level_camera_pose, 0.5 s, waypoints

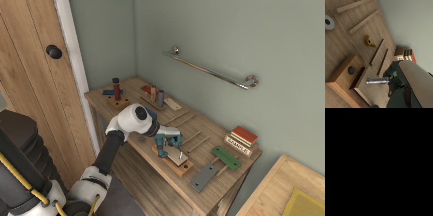R 58 536 457, 33 89 -32, 73 -3 68, 26, tips 17 19 107, 17 76 108, 6 45 63, -10 43 56, -22 42 50. Base. Camera 572, 2 59 81, 100 -4 0
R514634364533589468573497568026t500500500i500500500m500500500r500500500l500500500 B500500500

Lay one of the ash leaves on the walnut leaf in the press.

R514635364533589468573497568034t499495503i499505502m500500502r500500501
